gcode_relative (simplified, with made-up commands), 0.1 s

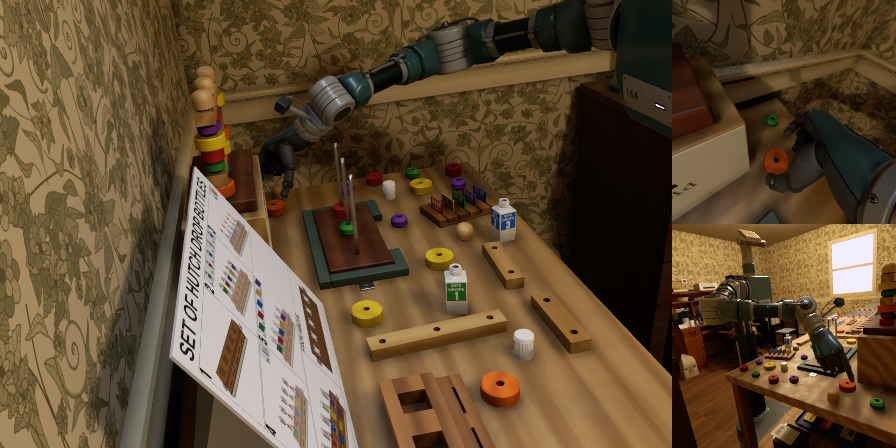R 715 -294 59, 34 23 -91, 58 -82 1, 44, tips 15 6 124, 15 87 125, 7 44 74, -10 40 66, -22 39 60. Base. Camera 712 920 572, -9 -89 -45, -98 15 -10

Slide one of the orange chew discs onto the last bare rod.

G91 G1 X0.0 Y0.0 Z0.0 A0.0 B0.0 C0.0 S44.1
